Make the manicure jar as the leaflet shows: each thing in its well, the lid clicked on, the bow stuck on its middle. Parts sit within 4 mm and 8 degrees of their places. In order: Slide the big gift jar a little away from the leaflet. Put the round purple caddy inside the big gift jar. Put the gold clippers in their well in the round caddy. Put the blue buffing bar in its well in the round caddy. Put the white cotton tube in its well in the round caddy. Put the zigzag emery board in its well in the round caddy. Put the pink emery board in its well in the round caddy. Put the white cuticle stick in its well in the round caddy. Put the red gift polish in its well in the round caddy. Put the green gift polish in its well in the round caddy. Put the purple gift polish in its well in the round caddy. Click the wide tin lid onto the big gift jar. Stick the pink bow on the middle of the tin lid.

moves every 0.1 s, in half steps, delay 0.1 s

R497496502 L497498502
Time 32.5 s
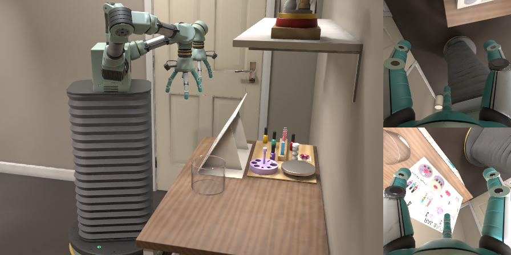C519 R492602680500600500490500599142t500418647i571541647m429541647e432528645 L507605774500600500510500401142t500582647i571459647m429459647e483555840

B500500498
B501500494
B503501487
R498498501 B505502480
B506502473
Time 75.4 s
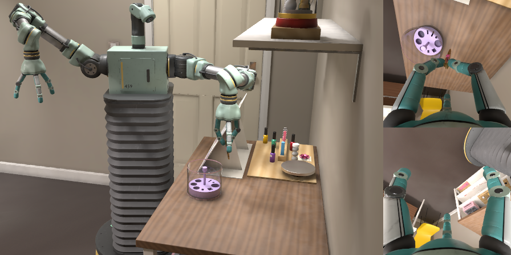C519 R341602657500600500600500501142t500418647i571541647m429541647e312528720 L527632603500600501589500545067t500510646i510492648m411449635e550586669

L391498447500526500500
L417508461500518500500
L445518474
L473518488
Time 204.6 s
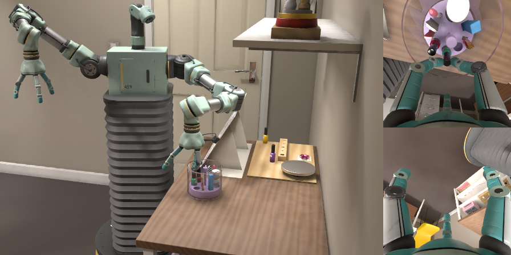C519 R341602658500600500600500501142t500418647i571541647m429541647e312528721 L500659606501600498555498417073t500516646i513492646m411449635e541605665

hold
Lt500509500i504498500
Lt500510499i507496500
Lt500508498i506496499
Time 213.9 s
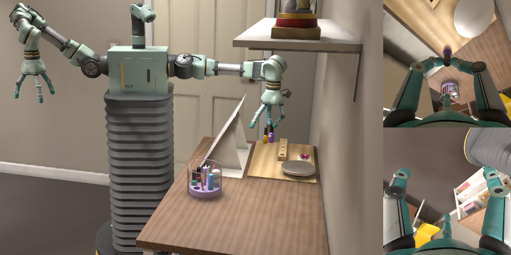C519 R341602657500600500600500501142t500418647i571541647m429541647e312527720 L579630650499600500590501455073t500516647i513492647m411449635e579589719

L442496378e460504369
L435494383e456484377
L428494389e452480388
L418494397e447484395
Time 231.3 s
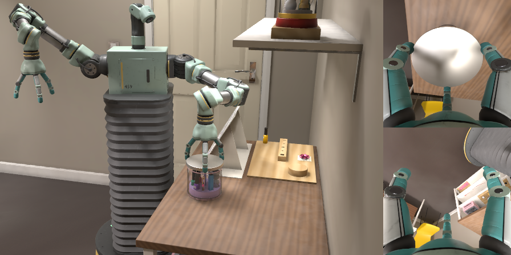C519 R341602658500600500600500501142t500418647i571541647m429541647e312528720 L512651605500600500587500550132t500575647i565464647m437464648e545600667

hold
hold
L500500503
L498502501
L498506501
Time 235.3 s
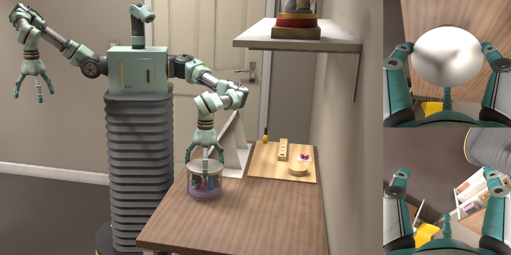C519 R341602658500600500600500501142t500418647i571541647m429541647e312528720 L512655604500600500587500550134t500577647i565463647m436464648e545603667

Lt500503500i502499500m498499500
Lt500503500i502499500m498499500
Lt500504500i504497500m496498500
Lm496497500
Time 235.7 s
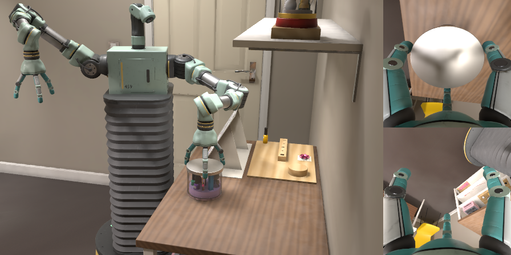C519 R341602657500600500600500501142t500418647i571541647m429541647e312528720 L512656604500600500587500550142t500583647i571460646m431460647e545603667

Lt500501500
L501488504m498499499
L500476503
L500466503
L500464503
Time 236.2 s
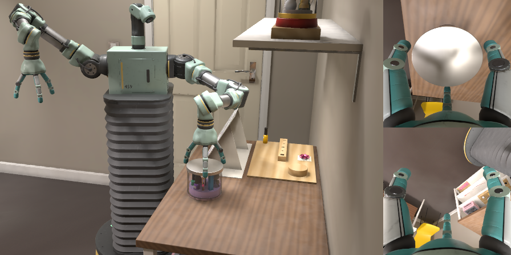C519 R341602658500600500600500501142t500418647i571541647m429541647e312528720 L512653604500600500587500550142t500582647i571459646m429460647e545601667

L500470503
hold
hold
hold
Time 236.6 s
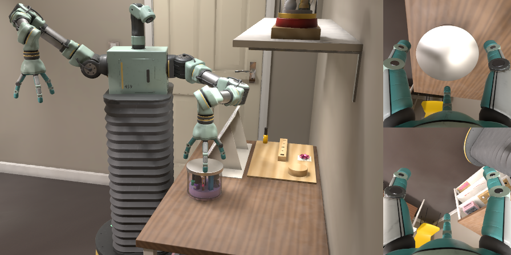C519 R341602658500600500600500501142t500418647i571541647m429541647e312528720 L512650604500600500587500550142t500582647i571459646m429459646e545599666

hold
L518484504t500491500i492504500m508504500
L539474505t500488500i489506500m511506500
L576474507500498500500t500489500i490505500m510506500
L609486510500496500500t500492500i490505500m510505500
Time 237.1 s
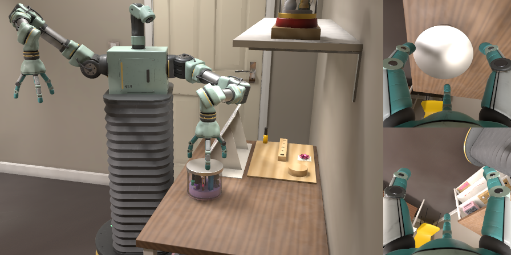C519 R341602657500600500600500501142t500418647i571541647m429541647e312528720 L517647605500600500587500550125t500571647i561465647m439465647e548597668

L633494512500494500500t500494500i490506500m510506500
L643496512500492500500t500495500i490506500m510506500
L643498516500492500500t500494500i490506500m510506500
L643498519500492500500t500493500i490506500m510506500
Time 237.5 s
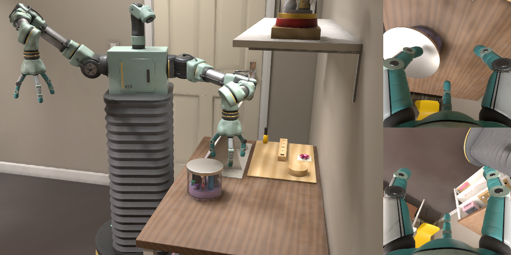C519 R341602658500600500600500501142t500418647i571541647m429541647e312528720 L540647606500600500585500553102t500563647i549472647m451472647e556595675

L639498530500492500500t500492500i490506500m510506500
L637498541499492498500t500492500i490506500m510506500
L631500556499492498500t500491500i495503500m504502500
L626502569499492498500t500491500i496502500m504502500
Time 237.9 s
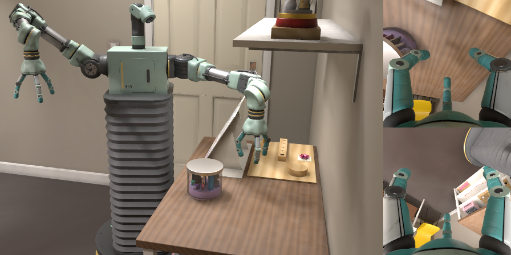C519 R341602657500600500600500501142t500418647i571541647m429541647e312528720 L564647612500600500582500557078t500553647i538478647m462478647e563593683

L618502581500490500500t500491500i496502500m504502500
L611502591500490500500t500497500i499501500m501501500
L604502599500490500500t500494499i490506498m510506498
L599504606500492500500t500496500i499501500m501501500
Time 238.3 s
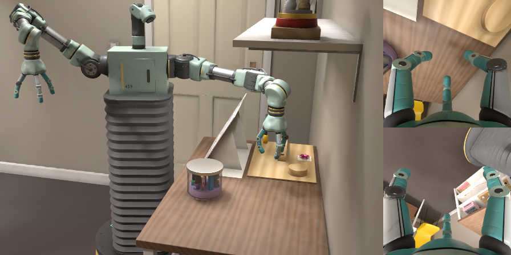C519 R341602658500600500600500501142t500418647i571541647m429541647e312528720 L583648626500600500579500562067t500545647i535480647m465480647e571592696

L591504612500492500500t500495500
L585504617500492500500
L580504620500492500500
L577504623500492500500
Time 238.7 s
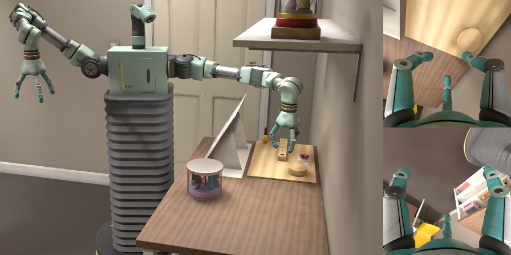C519 R341602658500600500600500501142t500418647i571541647m429541647e312528720 L599649645500600500576500565064t500540647i534480647m466480647e578591713

L575504624502492499500
L572504624502492499500
L572504624
L572506624500496500500
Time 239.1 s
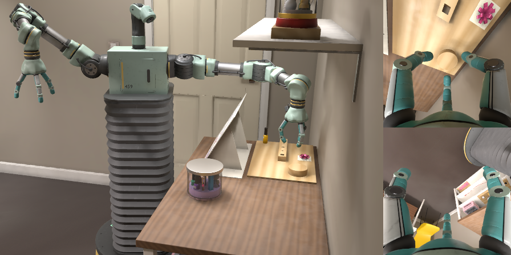C519 R341602658500600500600500501142t500418647i571541647m429541647e312528720 L612651666500600500573500568064t500540647i535480647m465480647e581586729

L573514621
L572530614
L561558589
L547580565
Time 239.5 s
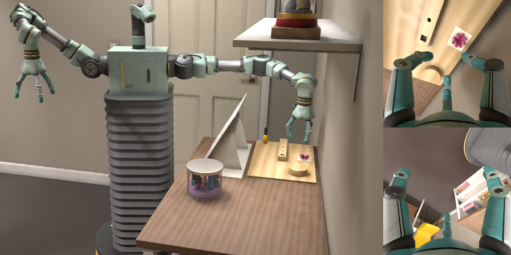C519 R341602658500600500600500501142t500418647i571541647m429541647e312528720 L624656685500600500572500569064t500540647i535480647m465480647e581582739

L530582535
L518568517
L509540508
hold
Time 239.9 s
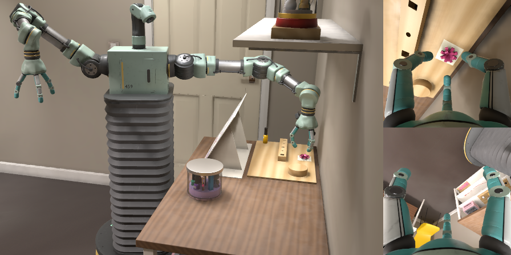C519 R341602657500600500600500501142t500418647i571541647m429541647e312528720 L628668689499600500572500569064t500540647i535480647m465480647e581586736

hold
hold
hold
hold
hold
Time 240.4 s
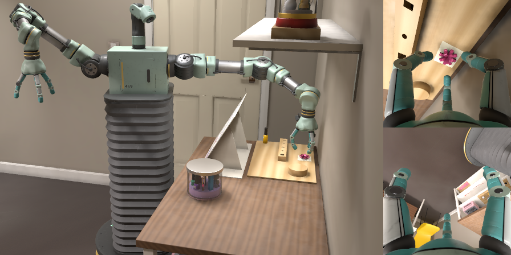C519 R341602658500600500600500501142t500418647i571541647m429541647e312528720 L628669689500600500572500569064t500540647i535480647m465480647e581586736

L497496500
hold
L494496499
hold
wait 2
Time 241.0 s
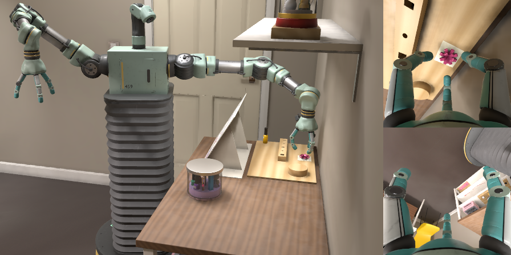C519 R341602658500600500600500501142t500418647i571541647m429541647e312528720 L628669689500600500572500569064t500540647i535480647m465480647e581586736

L503516500
L506536501
L506550501
L503546500
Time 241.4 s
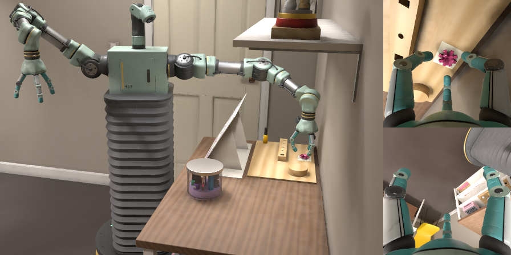C519 R341602658500600500600500501142t500418647i571541647m429541647e312528720 L629674689500600500572500569064t500540647i535480647m465480647e581588733

L501530502
hold
hold
hold
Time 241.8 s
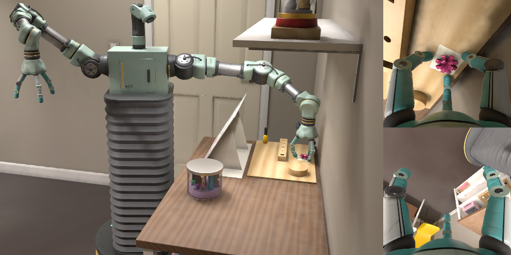C519 R341602658500600500600500501142t500418647i571541647m429541647e312528720 L629678689500600500572500569064t500540647i535480647m465480647e581590731

Lt500495500i496502500m504502500
Lt500487500i489506500m511506500
Lt500487500i489506500m511506500
Lt500488500i489506500m501501500
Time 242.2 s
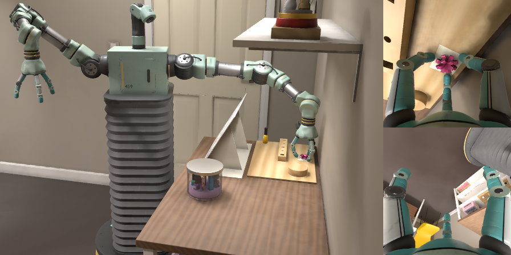C519 R341602658500600500600500501142t500418647i571541647m429541647e312528720 L629678688500600500572500569048t500530647i527485647m470483648e581590731

Lt500498498i497502498m506503497
Lt500496497i494504496m510506496
Lt500491496i489508495m514508496
Lt500490498i489506497m512507497
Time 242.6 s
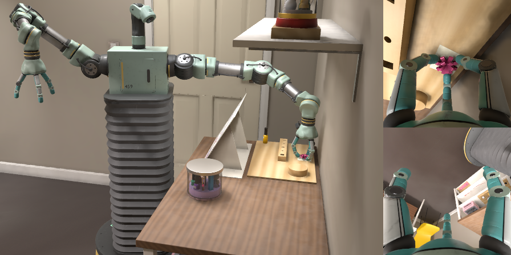C519 R341602658500600500600500501142t500418647i571541647m429541647e312528720 L629678689500600500572500569041t500528646i524487645m474485646e581590731

Lt500490497i488505496m512507496
Lt500489497i487506496m514508496
Lt500489496i486507494m515509494
Lt500488496i485508494m516510494
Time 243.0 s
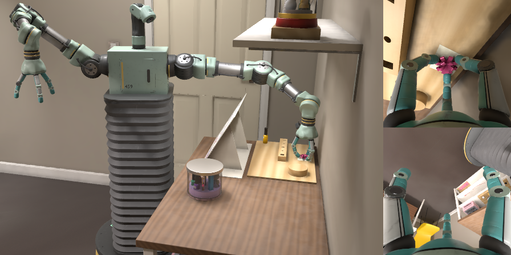C519 R341602658500600500600500501142t500418647i571541647m429541647e312528720 L629678689500600500572500569040t500526646i523486646m474485647e581590731

Li484509493m518510492
L498486501t500487495i483510493m519511492
L498464501t500486494i483510492m520511491
L498432501t500485494i481511492m521512491
L498402504
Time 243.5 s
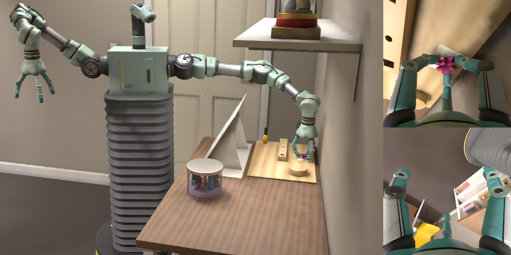C519 R341602658500600500600500501142t500418647i571541647m429541647e312528720 L629675689500600500572500569039t500526646i523487646m474485646e581588733

L497378502
L498364504t500487495i484509493m518510492
L486374488t500486494i482510491m520511491
L466398463t500485494i481511491m521512491
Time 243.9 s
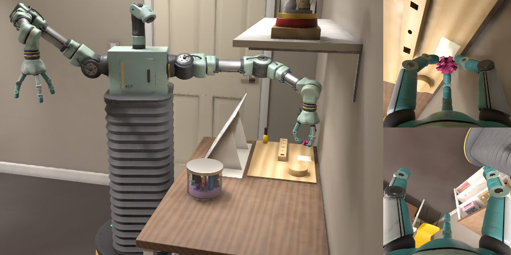C519 R341602658500600500600500501142t500418647i571541647m429541647e312528720 L629656689500600500572500569039t500526646i523487646m474485646e581582739

L443432433
L426464408500502500500
L417484395
L411494391500504500500t500490496i487507494m515509494
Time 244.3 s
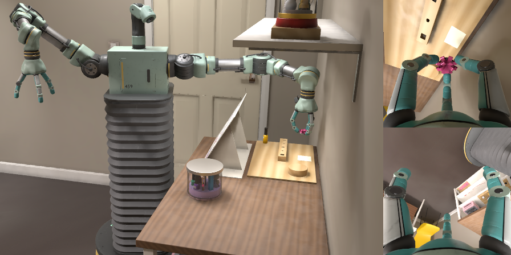C519 R341602658500600500600500501142t500418647i571541647m429541647e312528720 L620645677500600500573500569039t500526646i523487646m474485646e581583735

L410496393i487507495
L410496393500504500500
L412496391500504500500t500489496i486508494m516509493e487526417
L412496391498504501500t500487495i484509493m518510492
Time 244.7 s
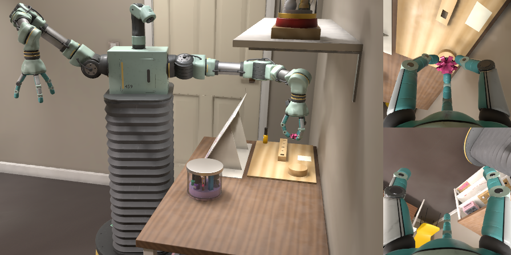C519 R341602658500600500600500501142t500418647i571541647m429541647e312528720 L606645658500600500574500567039t500526646i523487646m474485646e580589722

L410496393497504500500t500485495i482510492m520511491
L408496394500504500500t500485494i481510491m521512490
L407498395500506500500
L405496396500506500500t500490496i487507495m515509494
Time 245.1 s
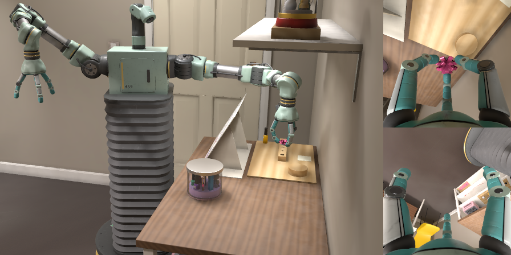C519 R341602658500600500600500501142t500418647i571541647m429541647e312528720 L591645640500600500576500565039t500526646i523487646m474485646e576592707

L403496400
L398496404499504498500
L395496409499504498500
L389496414499506498500
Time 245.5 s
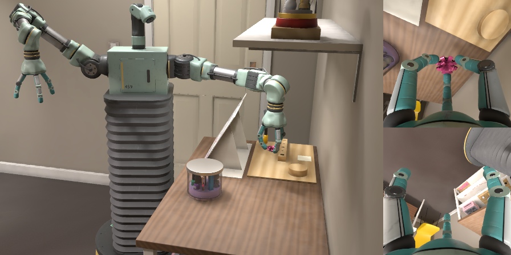C519 R341602657500600500600500501142t500418647i571541647m429541647e312528720 L574645623500600500577500563039t500526646i523487646m474485646e568593691

L385496422
L379496431498504501500
L373498444498504501500
L367498458498504501500
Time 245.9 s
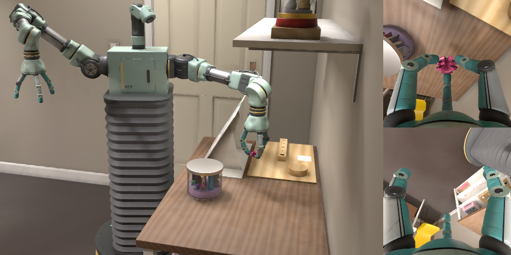C519 R341602657500600500600500501142t500418647i571541647m429541647e312528720 L555645609500600500579500561039t500526646i523487646m474485646e558594678

L364496474500504500500e451502449
L361496490500504500500e457500457
L363496499e458504462
L370498504
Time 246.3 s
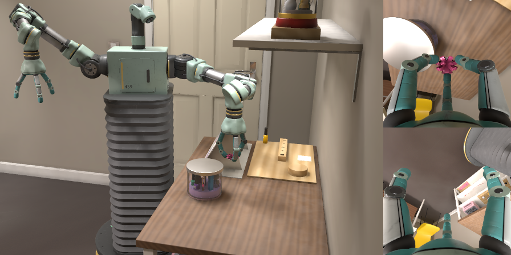C519 R341602657500600500600500501142t500418647i571541647m429541647e312528720 L532644604501600500580500559039t500527646i523487646m474485646e551595671

L388504505
L418512505t500488496i485509494m517509493
L451516505t500489497i487507495m515508494
hold
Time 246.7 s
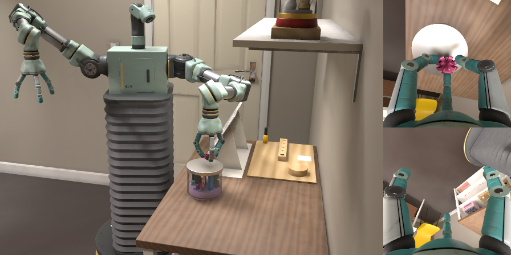C519 R341602658500600500600500501142t500418647i571541647m429541647e312528720 L514646605501600500581500559039t500526646i524487646m474485646e546597667

L492504503t500489496
Lm515509494
hold
hold
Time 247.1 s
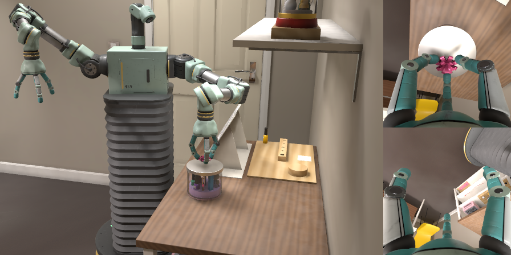C519 R341602658500600500600500501142t500418647i571541647m429541647e312528720 L512647605500600500581500559039t500526647i524487646m474485646e546598666

hold
hold
L502498503
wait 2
L504506505
L502516506
L502522506
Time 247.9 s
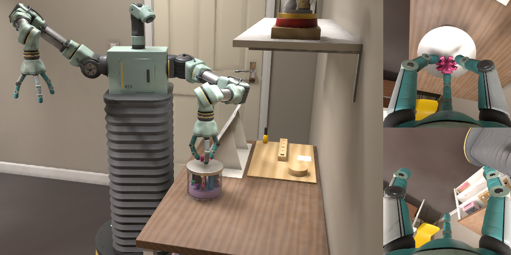C519 R341602658500600500600500501142t500418647i571541647m429541647e312528720 L512648605500600500581500559039t500526647i524487646m474485646e546599667

L501520504
L502516503
L501510504
L500504503
